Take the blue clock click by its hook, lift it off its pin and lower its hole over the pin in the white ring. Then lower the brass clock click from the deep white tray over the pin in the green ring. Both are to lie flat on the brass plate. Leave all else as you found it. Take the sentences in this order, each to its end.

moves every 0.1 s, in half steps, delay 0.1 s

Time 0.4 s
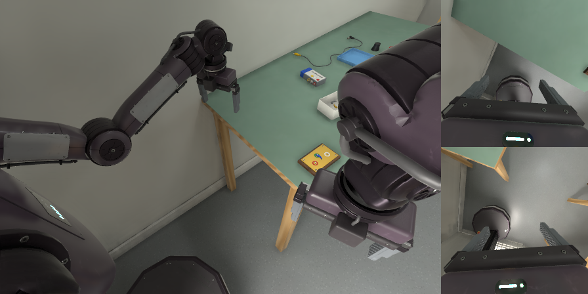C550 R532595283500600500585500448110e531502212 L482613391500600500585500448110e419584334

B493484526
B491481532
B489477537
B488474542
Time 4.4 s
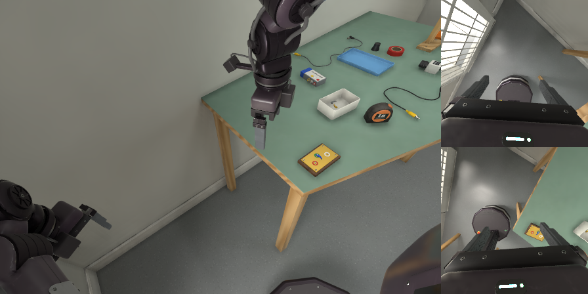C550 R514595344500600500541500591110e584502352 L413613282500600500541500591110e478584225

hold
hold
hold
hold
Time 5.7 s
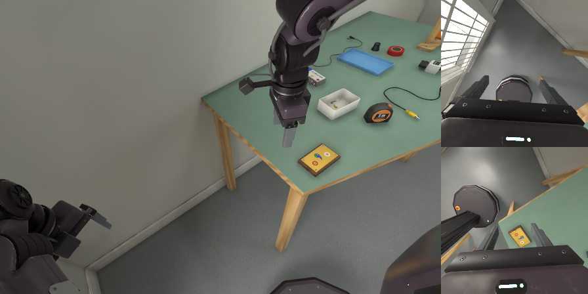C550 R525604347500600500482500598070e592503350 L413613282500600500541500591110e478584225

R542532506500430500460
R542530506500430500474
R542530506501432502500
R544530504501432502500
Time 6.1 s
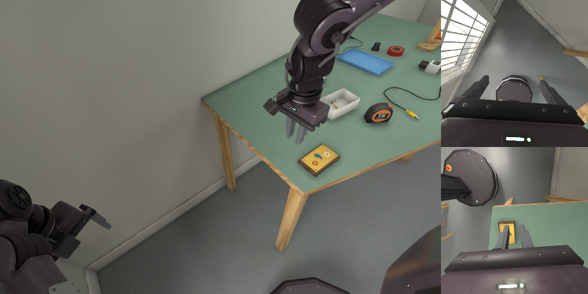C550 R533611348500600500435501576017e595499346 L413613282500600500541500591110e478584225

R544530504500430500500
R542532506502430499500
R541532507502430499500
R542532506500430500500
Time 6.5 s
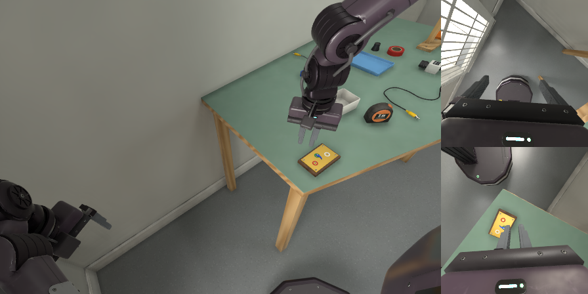C550 R543619350500600500406500534017e595495343 L413613282500600500541500591110e478584225

R544530504500430500500
R542530506501432502500
R541530507501434502500
R536528505500438500500e482500510
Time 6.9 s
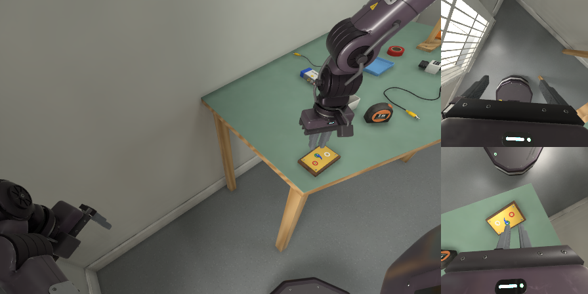C550 R552626352500600500402500482017e593494343 L413613282500600500541500591110e478584225

R528520502500454500500
R520512501500470500500
R510504499500484500500
hold
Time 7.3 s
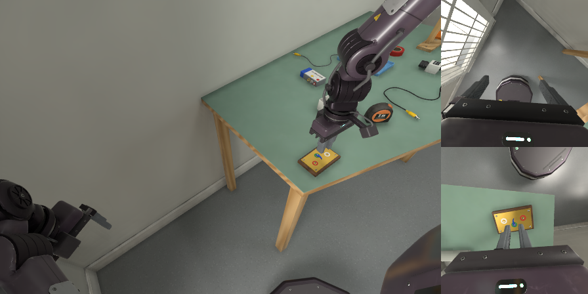C550 R558631354500600500414500448017e590493344 L413613282500600500541500591110e478584225

hold
hold
hold
R500498497
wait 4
R502496496
hold
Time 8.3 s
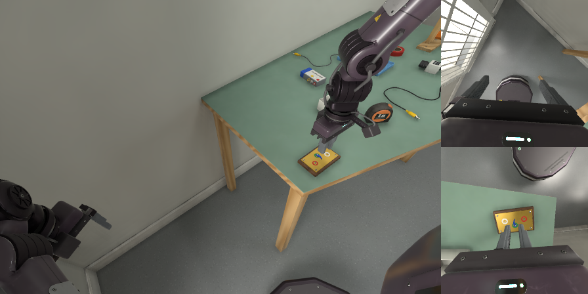C550 R558631353500600500416500447017e590494344 L413613282500600500541500591110e478584225

R502498496
hold
hold
R502506496500502500500
R502514496500504500500
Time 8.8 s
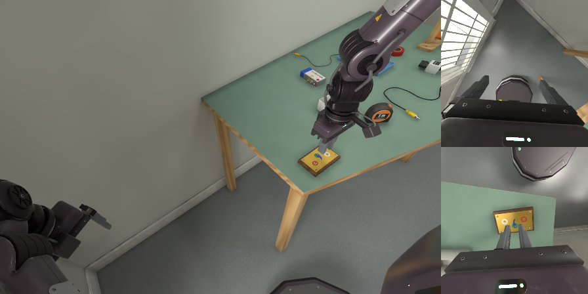C550 R558631353500600500416500447017e590493344 L413613282500600500541500591110e478584225

R502520499501504502500
R502526499501506502500
R503526497500506500500
R503524497500506500500
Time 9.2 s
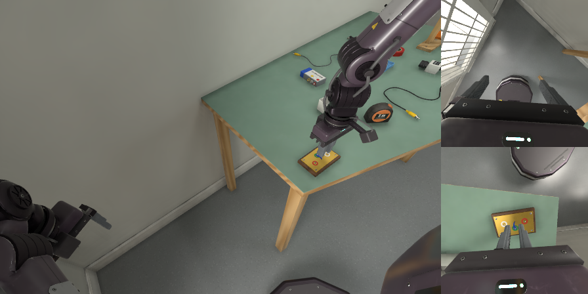C550 R558636353500600500414500449017e590498347 L413613282500600500541500591110e478584225

R502520499
R500516497
R500512497
R502510499
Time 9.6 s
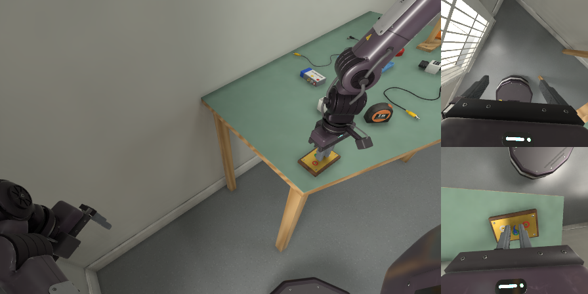C550 R558641353500600500412500452017e591502350 L413613282500600500541500591110e478584225

R502506499
R500502497
R500500497
hold
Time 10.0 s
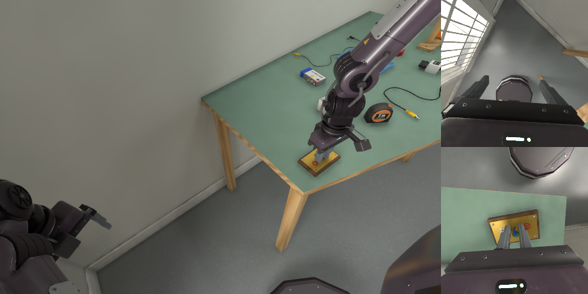C550 R558643353500600500412500452017e591504351 L413613282500600500541500591110e478584225

hold
hold
R502500496500500500483
hold
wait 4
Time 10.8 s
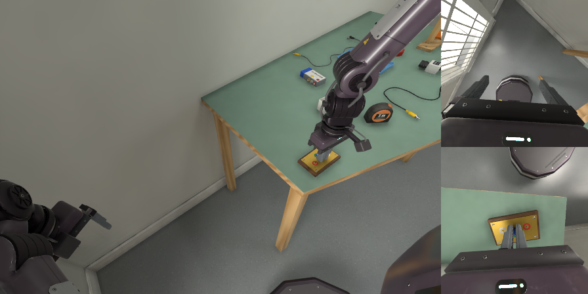C550 R559642353500600500412500452005e591504351 L413613282500600500541500591110e478584225

hold
hold
R499498498
R499496498
R499490498
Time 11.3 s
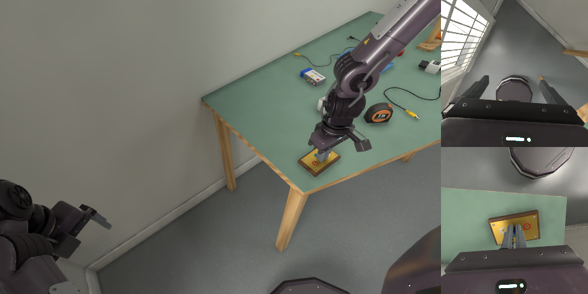C550 R559642353500600500412500452005e591504351 L413613282500600500541500591110e478584225

R500486497501502502500
R503484497501516502500
R506484498500532500500
R516488497500546500500
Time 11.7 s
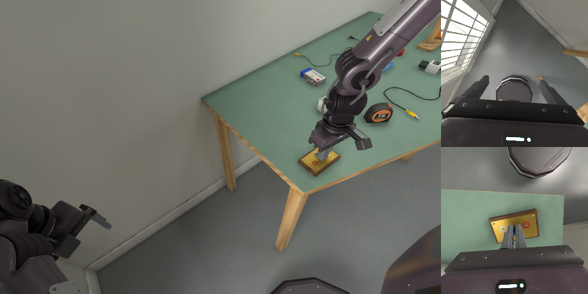C550 R559640353499600500410500456005e591502349 L413613282500600500541500591110e478584225

R523494496500554500500
R523498496500552500500
R519500497500544500500
R513502497500530500500
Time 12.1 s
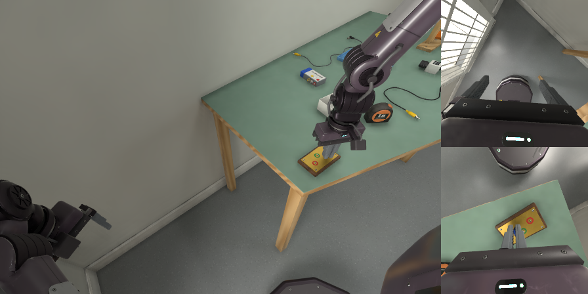C550 R562639353500600500400500492005e593500347 L413613282500600500541500591110e478584225

R509504498502516499500
R503506497502508499500
R502504499500502500500
hold
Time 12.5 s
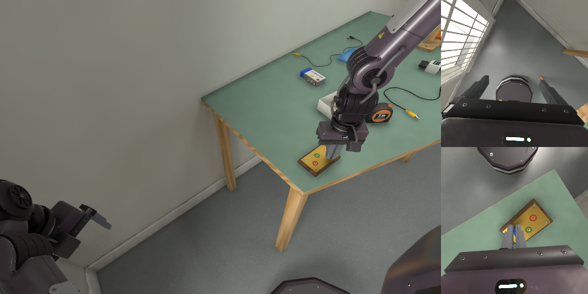C550 R564640353500600500400500508004e593501347 L413613282500600500541500591110e478584225

hold
R502498496
hold
hold
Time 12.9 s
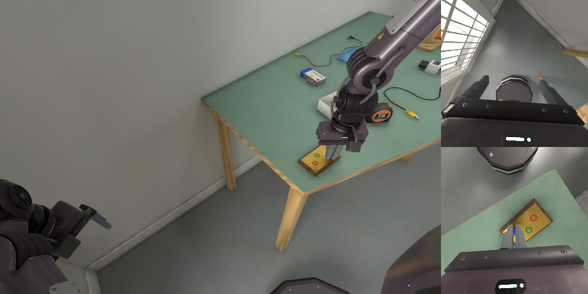C550 R564640353500600500400500508004e593501348 L413613282500600500541500591110e478584225

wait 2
R500500497
R502502496503500500500
R502504496
R500504497501500502500
R502502499
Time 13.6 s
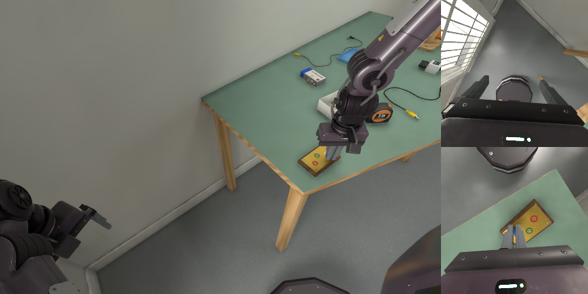C550 R564641352500600501400500508004e593501348 L413613282500600500541500591110e478584225

R502502499
hold
hold
R502502499
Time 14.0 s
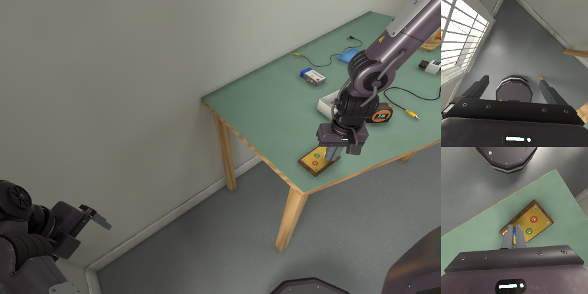C550 R564641352499600502400499508004e593502348 L413613281500600500541500591110e478584225

hold
hold
R502498499
R503494500
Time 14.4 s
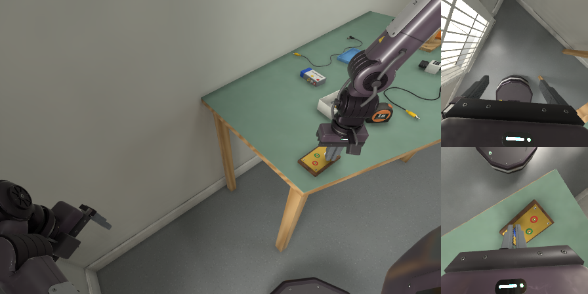C550 R564641352499600502400499508004e593502348 L413613282500600500541500591110e478584225

R503494500499500498500
R502496499
R502500499
R502502499
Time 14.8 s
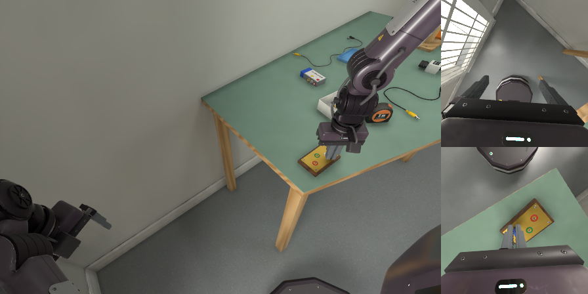C550 R564641353500600501400500508004e593501348 L413613282500600500541500591110e478584225

R500504497
hold
R500502497
hold
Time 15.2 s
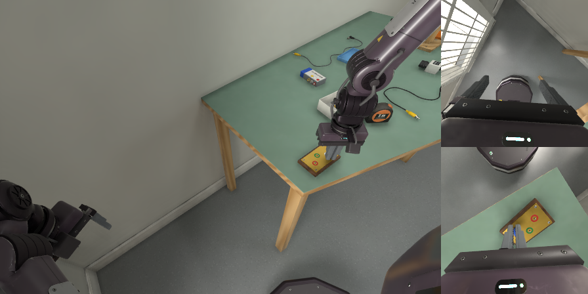C550 R564641353500600501400500508004e593502348 L413613282500600500541500591110e478584225

hold
R500498497
R500496497
R500494497
R500496494501500502500
hold
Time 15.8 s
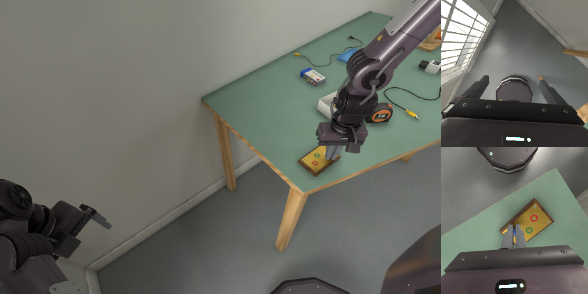C550 R564641353500600501400500508004e593501348 L413613282500600500541500591110e478584225

R502502496
R502504499
R502504499
hold
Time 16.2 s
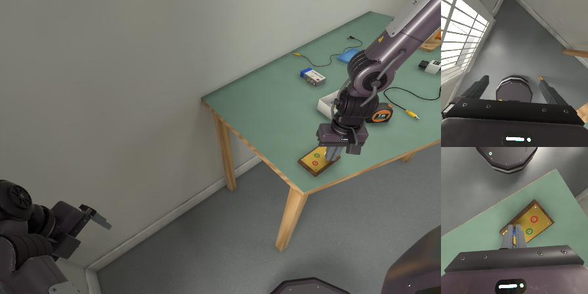C550 R564641352499600501400499508004e593502348 L413613282500600500541500591110e478584225

hold
hold
R502498499
R502494499
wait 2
